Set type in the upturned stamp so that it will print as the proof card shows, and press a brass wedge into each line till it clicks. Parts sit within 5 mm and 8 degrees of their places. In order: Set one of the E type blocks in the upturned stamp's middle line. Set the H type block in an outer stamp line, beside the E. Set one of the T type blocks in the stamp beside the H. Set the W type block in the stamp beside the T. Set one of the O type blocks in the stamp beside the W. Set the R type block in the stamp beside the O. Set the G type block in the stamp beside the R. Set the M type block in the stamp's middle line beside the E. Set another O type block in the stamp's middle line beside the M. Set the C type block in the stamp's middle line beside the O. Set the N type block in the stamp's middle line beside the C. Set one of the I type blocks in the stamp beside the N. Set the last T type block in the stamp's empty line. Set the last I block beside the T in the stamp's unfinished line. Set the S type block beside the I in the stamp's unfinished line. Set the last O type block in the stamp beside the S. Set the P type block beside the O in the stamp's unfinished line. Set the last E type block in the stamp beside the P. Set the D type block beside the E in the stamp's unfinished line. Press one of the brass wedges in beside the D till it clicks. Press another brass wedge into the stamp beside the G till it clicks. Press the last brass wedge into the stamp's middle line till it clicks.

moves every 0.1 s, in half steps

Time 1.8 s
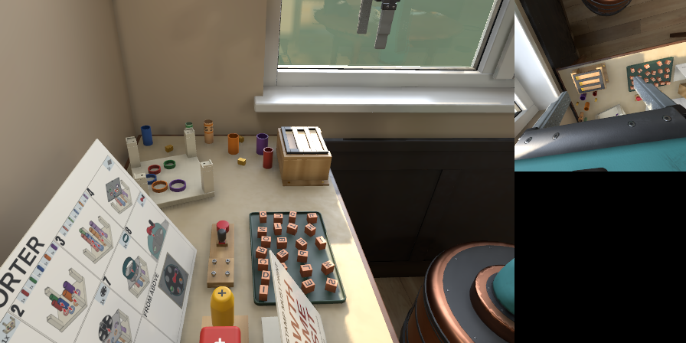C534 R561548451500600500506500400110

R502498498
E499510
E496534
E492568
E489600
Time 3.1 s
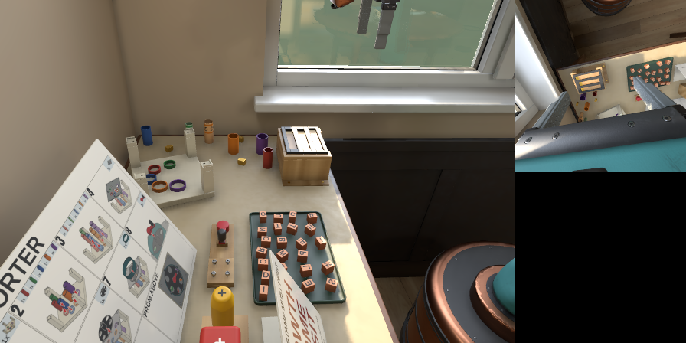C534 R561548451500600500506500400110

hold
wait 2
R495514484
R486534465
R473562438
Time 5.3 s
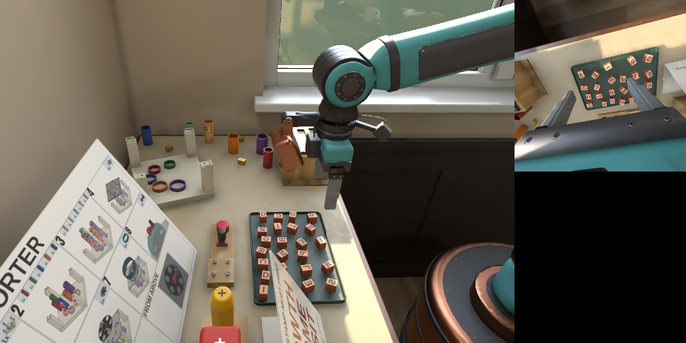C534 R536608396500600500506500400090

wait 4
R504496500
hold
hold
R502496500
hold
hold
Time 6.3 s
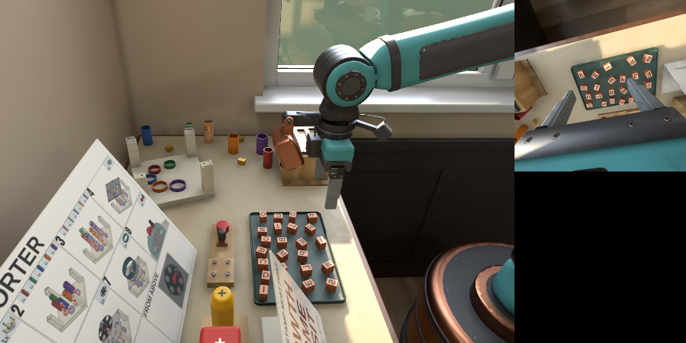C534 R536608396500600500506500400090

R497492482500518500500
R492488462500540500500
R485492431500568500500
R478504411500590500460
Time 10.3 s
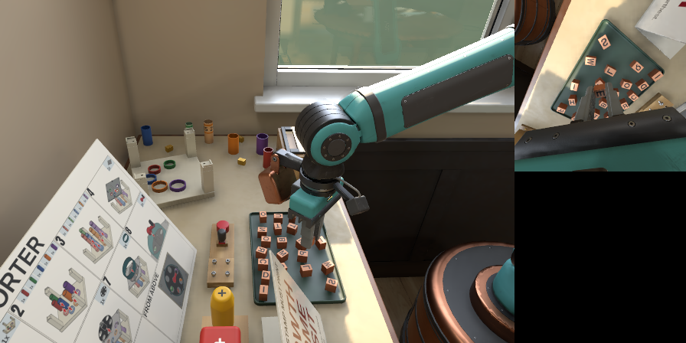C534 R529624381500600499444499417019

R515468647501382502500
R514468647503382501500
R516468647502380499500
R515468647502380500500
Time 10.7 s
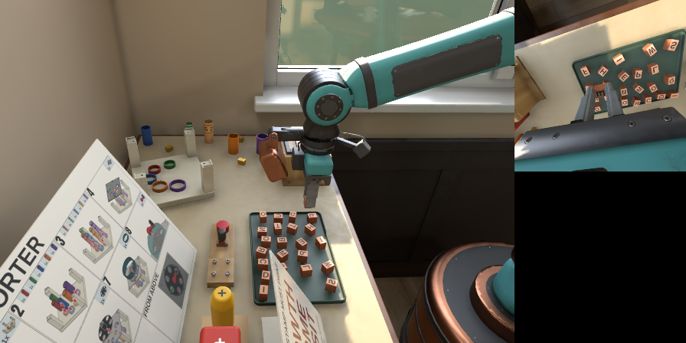C534 R530620402500600499500499400019

R516468648502380500500
R515468647502382501500
R514470647502382501500
R515470645500382500500
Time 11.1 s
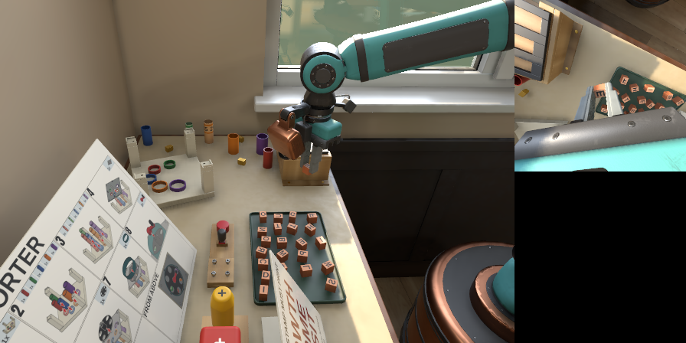C534 R533614429499600500569500428019

R513474643501384499500
R514480634502392499500
R512490615502406499500
R510500589502426499500
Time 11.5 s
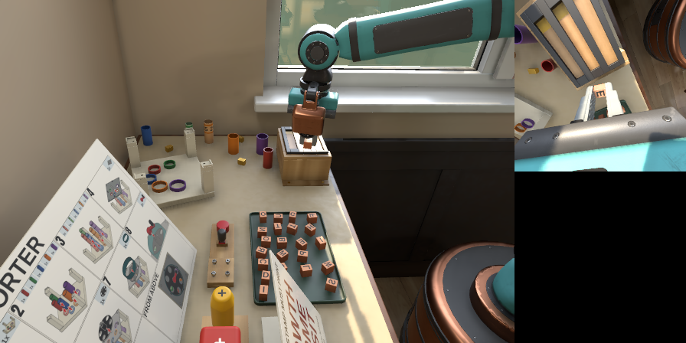C534 R535611452500600499598500482019

R507506560502450500500
R504508530502472500500
hold
R502498502
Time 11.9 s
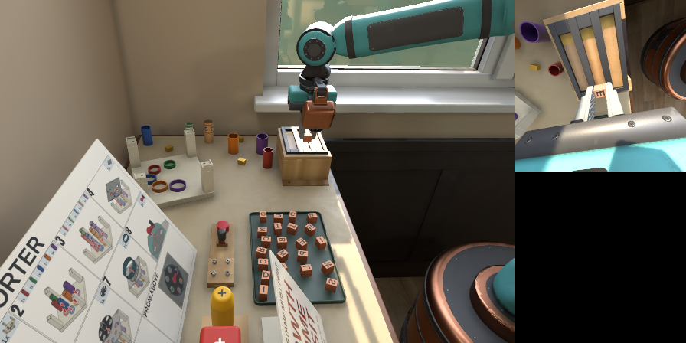C534 R536612460500600500600500505019

hold
hold
R502498498
hold
R502498496
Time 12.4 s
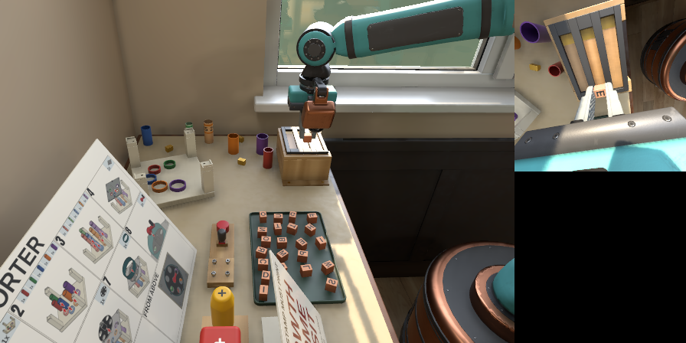C534 R536612460500600500600500505019

hold
R502498496
hold
hold
R502502496
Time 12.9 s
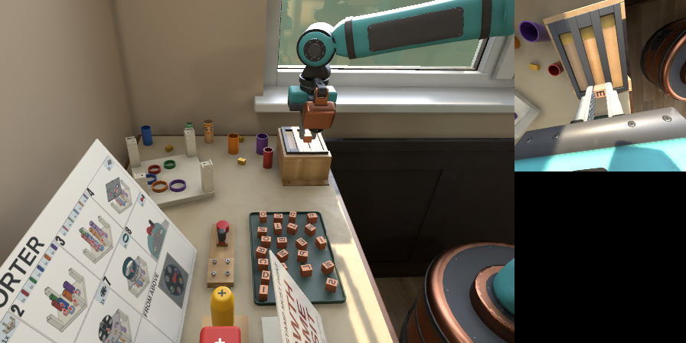C534 R536613460500600500600500505019

R500510496
R500516496
R500520498
R500518498500500502500
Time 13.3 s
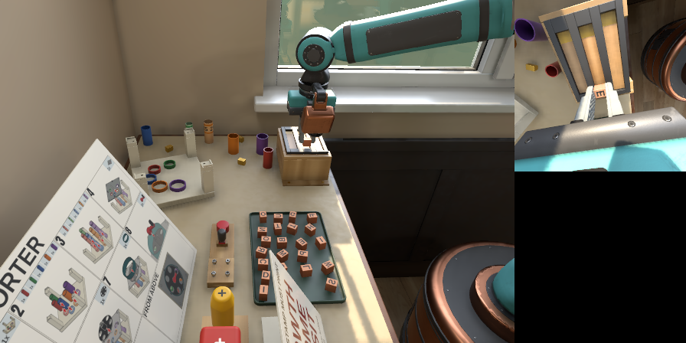C534 R536616459500600500600500505019

R502514498
R504508498
R504504498
R504504498
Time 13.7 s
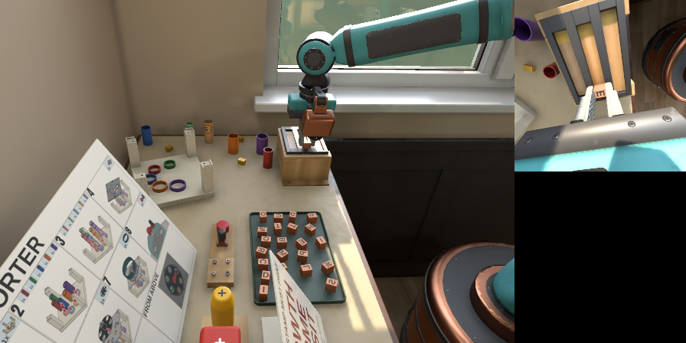C534 R536618459500600500600500505019

R502504496
hold
R500500496500500500510
R500498498500500500505
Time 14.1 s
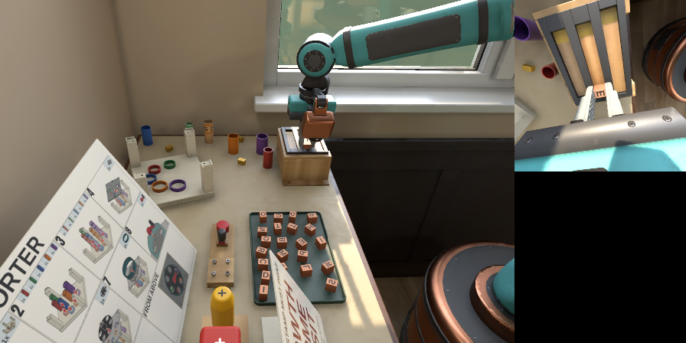C534 R536618459500600500600500505019

hold
R502498498
R502494498
R502474498
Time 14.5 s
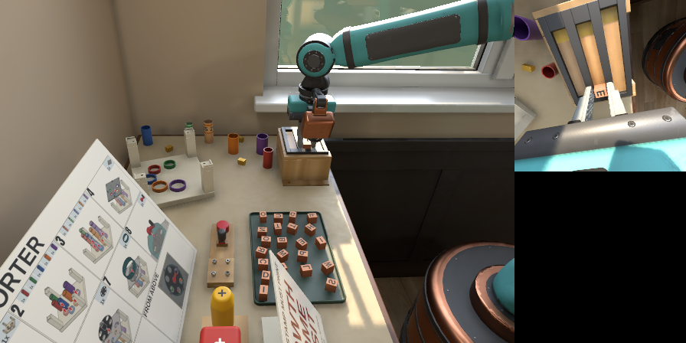C534 R536618459500600500600500505024

R502454492500504500500
R500444456500520500500
R498456414500538500503
R494494376500554500500
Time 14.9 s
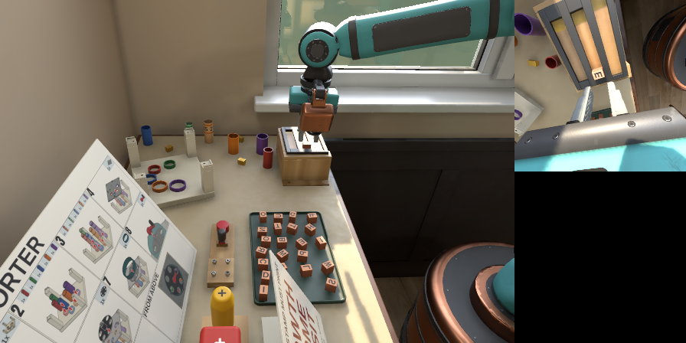C534 R535611451500600500600500492027

R494532356500562500500
R493554348500566500500
R493558346500568500500
R495554346498568501500
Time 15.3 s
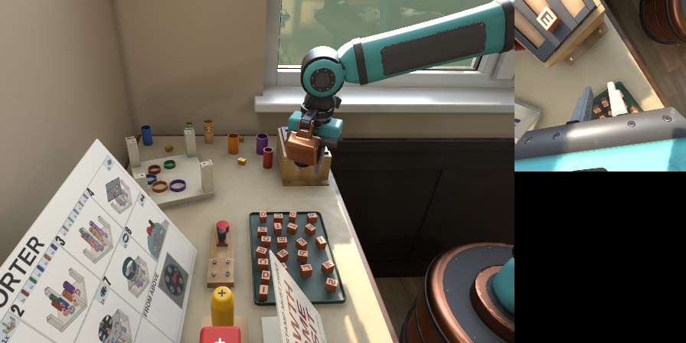C534 R534618430500600501592500460027

R494554350498566501500
R495552363498562501500
R495550380498554501500
R497548412498540501500
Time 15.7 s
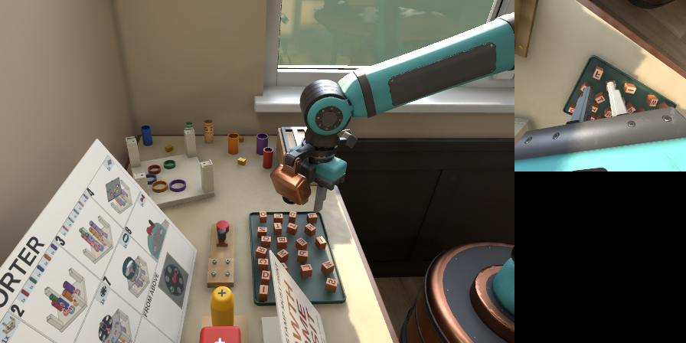C534 R533626407500600501572500430027

R500542442499526501500
R502530472
hold
hold
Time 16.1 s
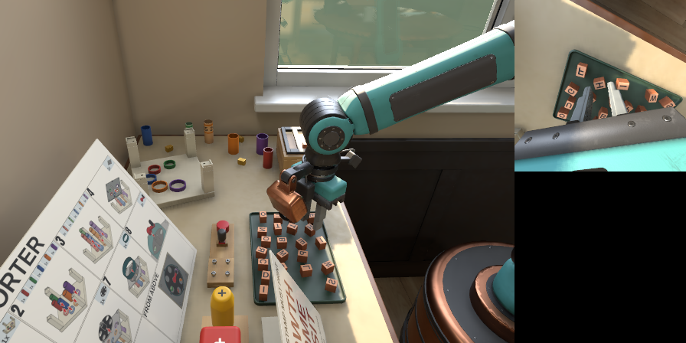C534 R532632399500600500563500423027

hold
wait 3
R500498503
hold
hold
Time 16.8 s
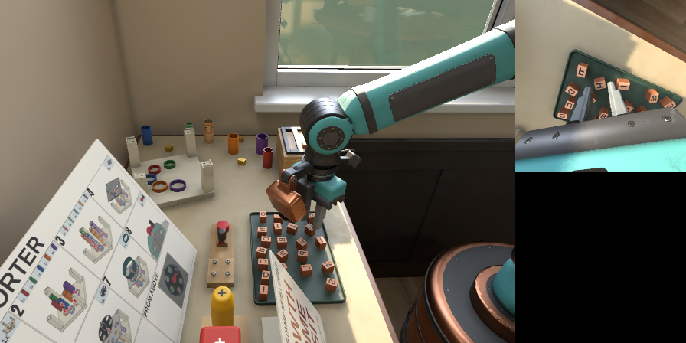C534 R532633400500600500564500423027

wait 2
R501504498
R501512498
R503520500
R503522500
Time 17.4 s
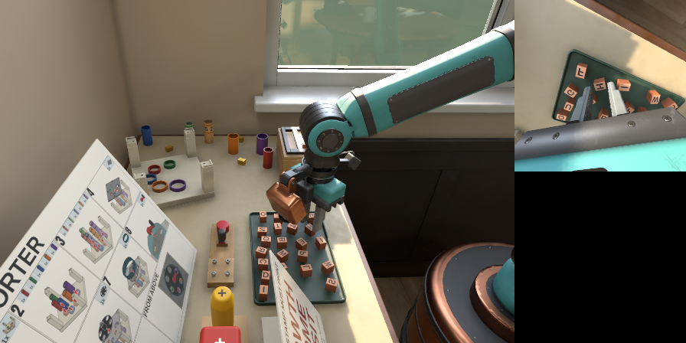C534 R532634400500600500564500423027

R502520501
R500514500
R502508501
R503504500500500500473
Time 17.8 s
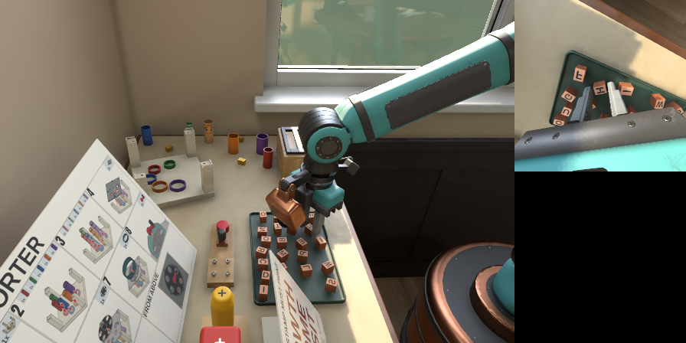C534 R532637400500600500564500423027

hold
hold
hold
R500494500
R500474500
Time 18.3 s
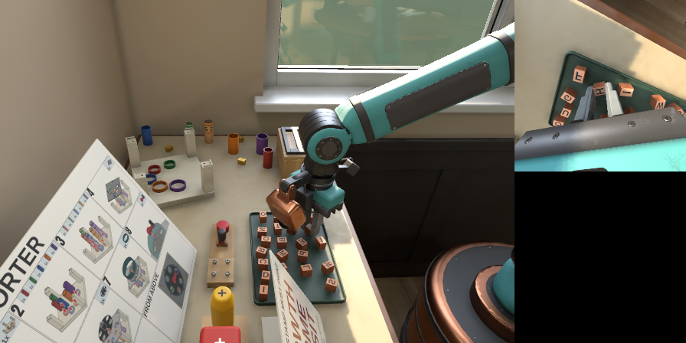C534 R532638400500600500564500423019

R500450503500504500500
R499434523500524500500
R498432547500550500500
R495438575500578500500
